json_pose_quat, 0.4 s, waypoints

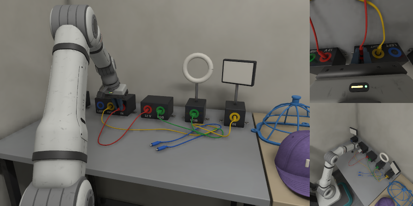R 673 248 54, 40 4 -92, -11 99 0, 11. Base. Camera -197 -316 417, 87 38 -32, 40 -92 -2
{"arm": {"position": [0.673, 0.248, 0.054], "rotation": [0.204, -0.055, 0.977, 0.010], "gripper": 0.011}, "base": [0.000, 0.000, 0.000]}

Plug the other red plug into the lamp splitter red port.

{"arm": {"position": [0.686, 0.249, 0.054], "rotation": [0.221, -0.054, 0.974, 0.013], "gripper": 0.000}}
